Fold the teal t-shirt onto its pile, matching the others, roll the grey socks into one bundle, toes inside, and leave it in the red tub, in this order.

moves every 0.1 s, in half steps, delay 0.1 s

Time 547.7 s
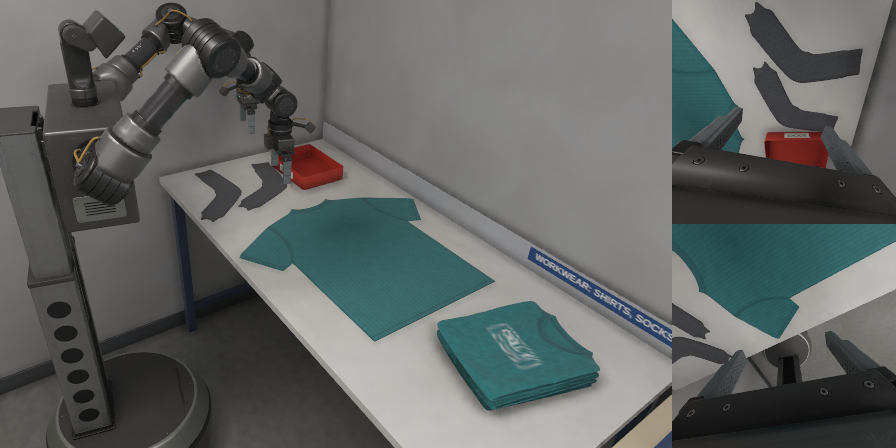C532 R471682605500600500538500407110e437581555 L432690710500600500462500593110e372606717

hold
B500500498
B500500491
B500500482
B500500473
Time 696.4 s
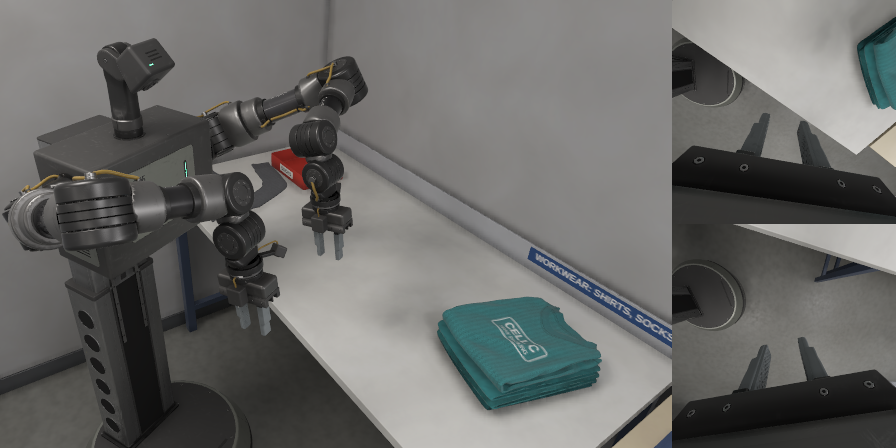C532 R474691454512599494588486454039e425603416 L509690520512599494587486454040e511603582

B500500570
L499500502500498500500 B500500574
R500500500 L499500502 B500500578
B500500581
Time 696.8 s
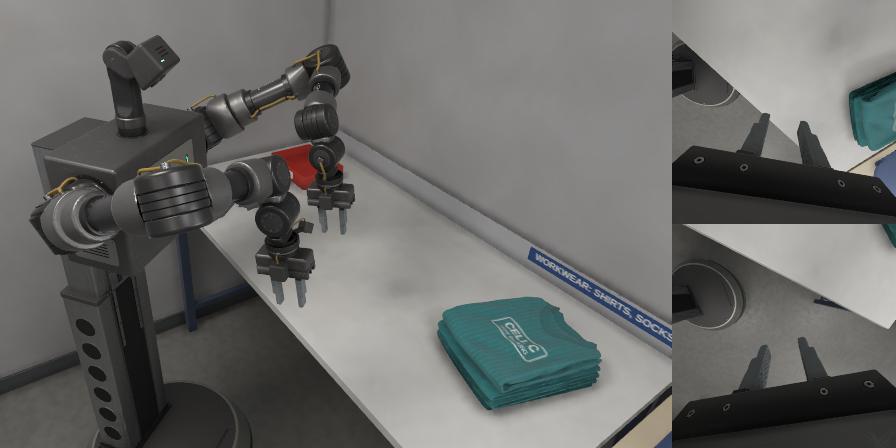C532 R491690476513599497595486474039e451603429 L511690548514599496595486474040e499603609

B500500582
B500500583
B499500584
B499500583
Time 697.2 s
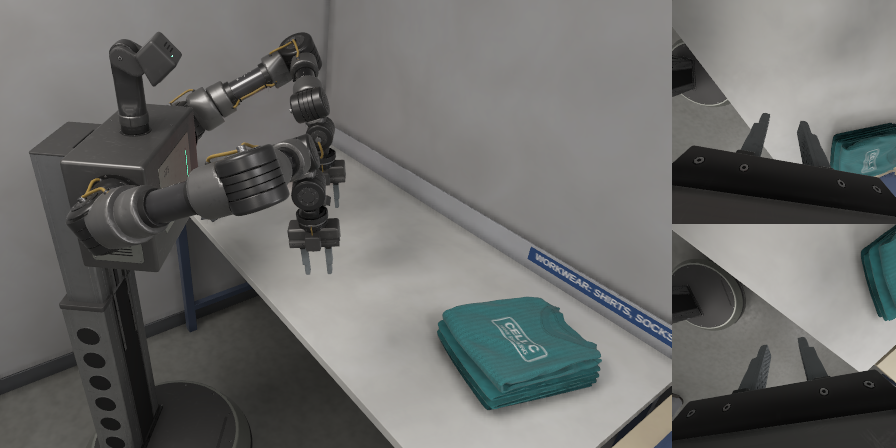C532 R504690505514599500599486498039e476603449 L505690580514599500599486498040e479603636

B500500583
B500500581
B500500578
B500500574
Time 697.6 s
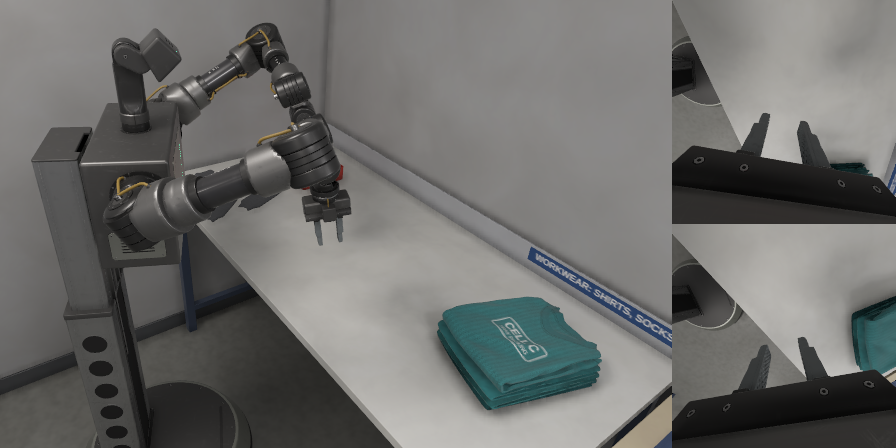C532 R509690537513599503596486523039e496603476 L492690610514599503596486523040e452603657

B500500572
B500500567
B500500562
B500500556
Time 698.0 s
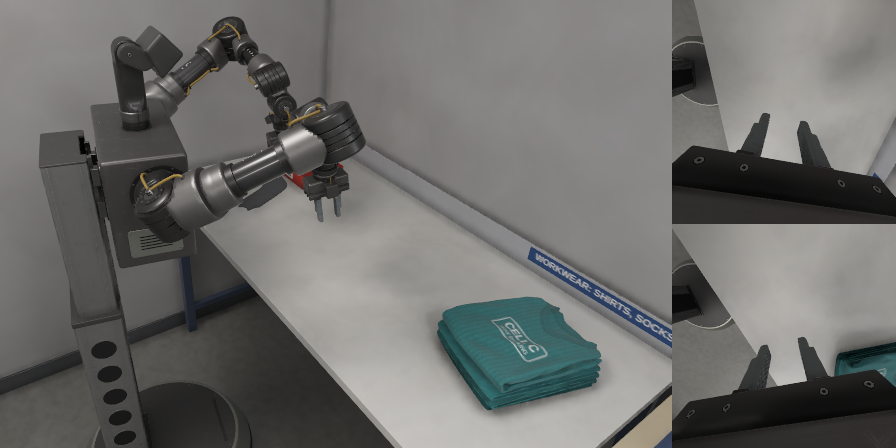C532 R507690564512599506589486543039e508603502 L474690632512599506589486543040e426603670

L501500498 B500500550
B500500545
B500500537
B500500529
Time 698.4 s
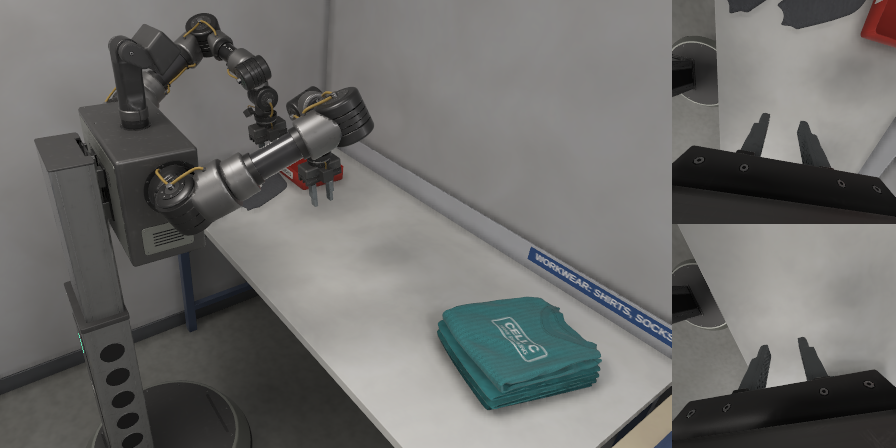C532 R502690584511599508581486556039e512603523 L459690646511599508581486557040e405603675

R502500497 L502498497 B500500522
L502498497500502500500 B500500515
R502500497500502500500 L502500497
L501500498
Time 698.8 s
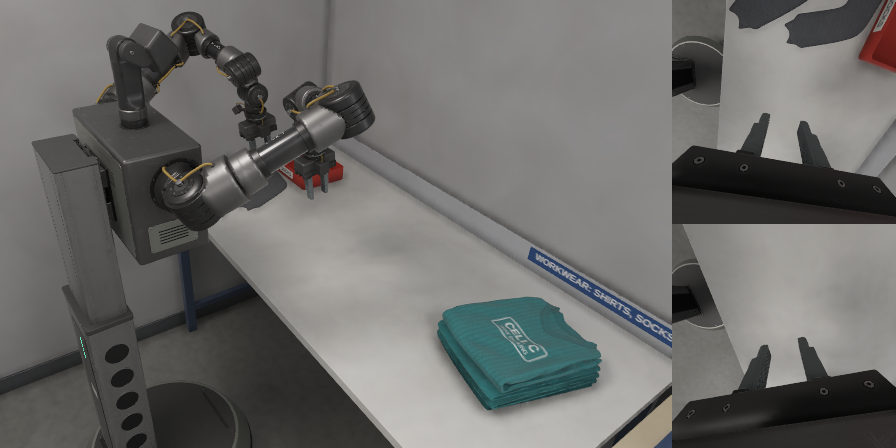C532 R499690592511599509577486562039e513603532 L452690651511599509577486562040e396603677

hold
hold
hold
hold
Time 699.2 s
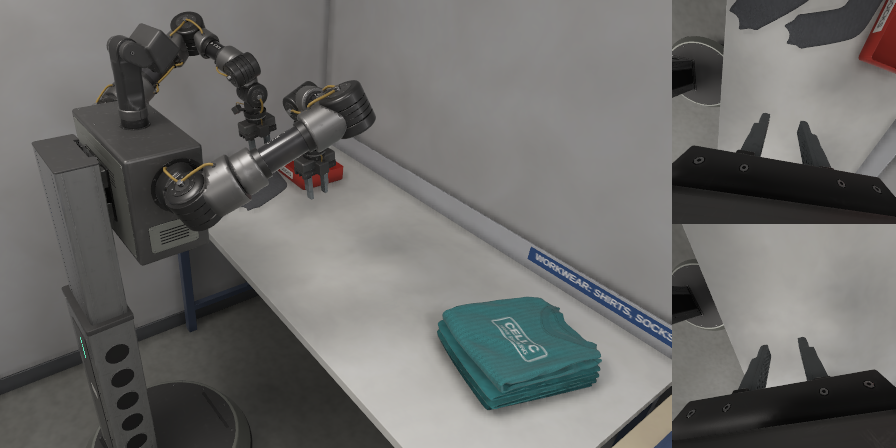C532 R499690592511599509578486562039e513603532 L452690651511599509577486562040e395603677

R500500497 L499502502500504500500
R500500493 L498504506499510502500
R500500486500500503500 L498510510500518503500
R501500481502500504500 L497514518499524504503
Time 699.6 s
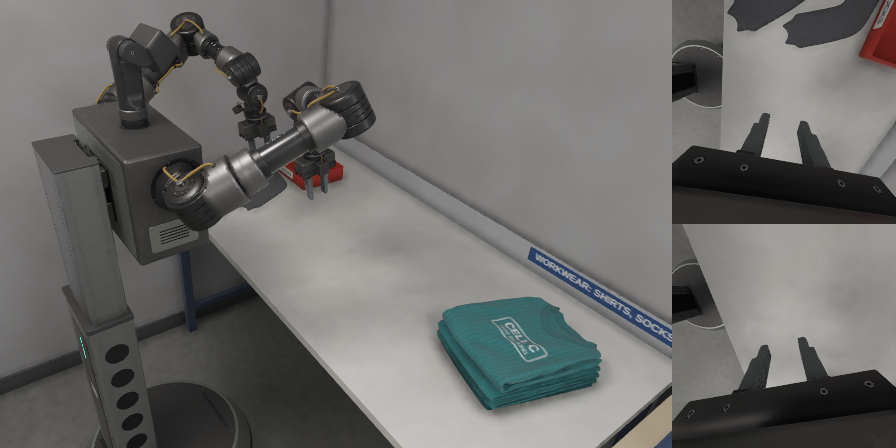C532 R499690591511599509578486562039e514603532 L451691652511599508580487558040e395604677

R500500476501502506500 L495518521499532504500
R501500471501502506500 L496520524499536504504
R501500471501502506500 L494522525499536504500
R501500471502500504500 L494522525499536504500
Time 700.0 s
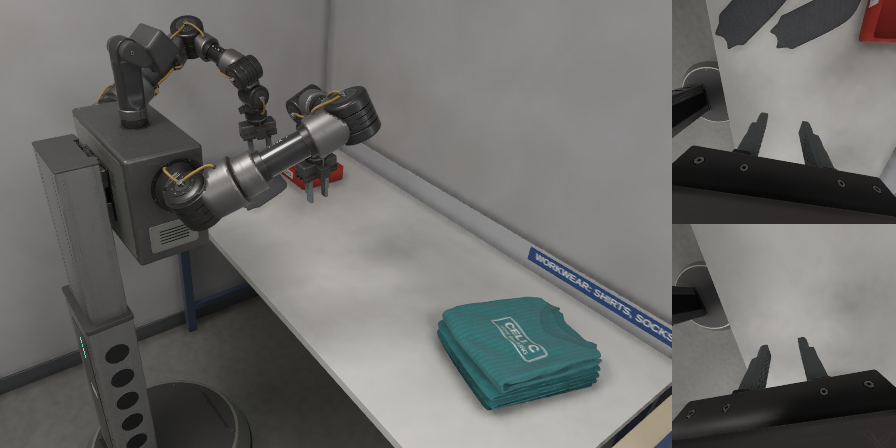C532 R499690586507599510579488561039e516604526 L451695656509599505592490538044e394607680

R501500471502500504500 L496522524499538504500
R501498471501502506500 L496522524499536504500
R501500471501502506500 L494522523499536504500e497508505
R501500471501500506500 L494522525499536504504
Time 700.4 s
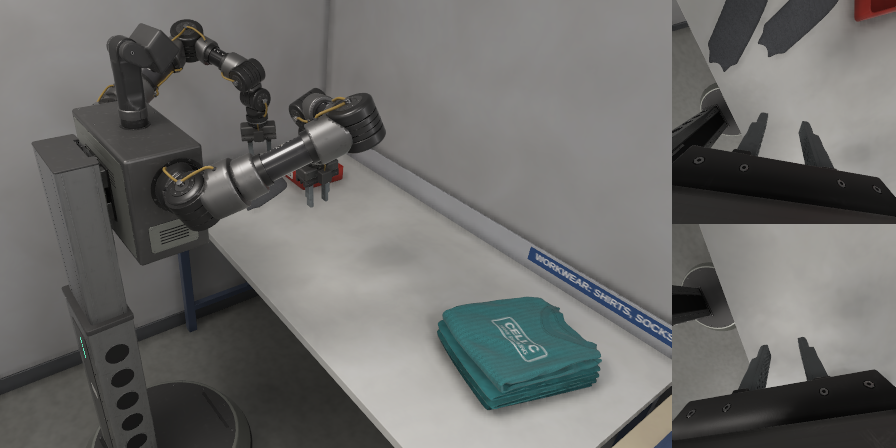C532 R499690580504599511580490560039e518605519 L450700661506600502599493512044e392610682

R500500473501500506500 L496522524499534504500
R500498473502500504500 L494524523499534504505
R501500471502500504500 L494524523500534503500
R501500471501502506500 L494524525500532503500
